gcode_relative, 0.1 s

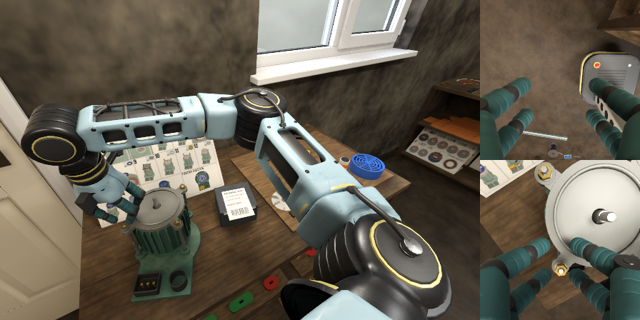R 495 -124 206, 11 -14 -98, -78 -63 0, 18, tips 18 -17 131, 19 18 131, -19 18 131, -19 -17 131. L 303 401 241, 0 0 -100, 0 -100 0, 56, tips 19 36 131, 19 -36 131, -19 -37 131, -19 36 131. Base. Head -49 37. Camera 109 -64 575, 52 -60 -61, -76 -65 0

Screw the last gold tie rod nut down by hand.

T2 G91 G1 X0.0 Y0.0 Z0.0 A0.0 B0.0 C0.0 S56.2
